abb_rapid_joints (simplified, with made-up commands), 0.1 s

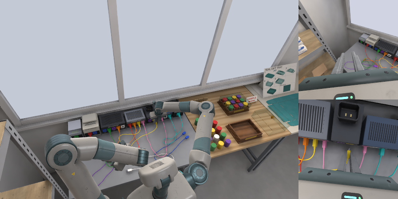R joints 106 49 -121 98 -94 64 -119, 672 -356 54, 22 -5 -98, -19 -98 0, 12. L joints 154 13 -95 142 -64 102 -28, 367 153 403, 64 51 -57, 62 -79 0, 30. Torso joints 634. Base. Camera -183 212 1348, 61 -35 -71, -47 -88 3
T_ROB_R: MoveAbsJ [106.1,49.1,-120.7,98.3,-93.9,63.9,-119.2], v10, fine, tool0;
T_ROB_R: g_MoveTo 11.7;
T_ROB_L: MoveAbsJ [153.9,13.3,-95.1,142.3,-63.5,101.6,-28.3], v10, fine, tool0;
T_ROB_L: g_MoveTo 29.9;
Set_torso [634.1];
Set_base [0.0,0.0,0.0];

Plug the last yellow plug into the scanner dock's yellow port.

T_ROB_R: MoveAbsJ [104.8,48.7,-120.7,96.9,-94.4,62.8,-119.8], v100, fine, tool0;
T_ROB_R: g_MoveTo 0.0;
T_ROB_L: MoveAbsJ [154.0,13.2,-95.0,142.3,-63.5,101.6,-28.2], v10, fine, tool0;
Set_base [-0.1,0.0,0.0];
